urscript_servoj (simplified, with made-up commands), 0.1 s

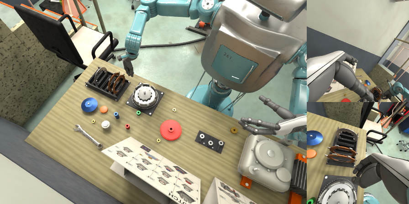R joints 70 72 -61 104 71 -94 140, 483 -419 149, 27 42 -87, -25 -84 -48, 7, tips 15 36 123, 23 59 124, 6 59 124. L joints 55 29 5 118 83 -82 68, 481 153 464, -8 -96 -26, -99 10 -7, 96, tips 15 12 123, 21 -106 124, 4 -106 125. Torso joints 263. Base. Camera 855 53 977, -34 -28 -90, -63 78 -1
right: servoj([1.2220, 1.2641, -1.0636, 1.8228, 1.2463, -1.6437, 2.4418])
right: rq_move(236)
right: set_thumb([0.015, 0.036, 0.123])
right: set_index([0.023, 0.059, 0.124])
right: set_middle([0.006, 0.059, 0.124])
left: servoj([0.9550, 0.5001, 0.0800, 2.0629, 1.4504, -1.4262, 1.1887])
left: rq_move(0)
left: set_thumb([0.015, 0.012, 0.123])
left: set_index([0.021, -0.106, 0.124])
left: set_middle([0.004, -0.106, 0.125])
set_torso([0.263])
set_base([0.000, 0.000, 0.0000])

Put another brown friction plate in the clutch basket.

right: servoj([1.2680, 1.2674, -1.0667, 1.8332, 1.1322, -1.6845, 2.3231])
right: rq_move(249)
right: set_thumb([0.015, 0.035, 0.123])
right: set_index([0.023, 0.060, 0.124])
right: set_middle([0.006, 0.059, 0.125])
set_base([0.000, 0.000, -0.0001])
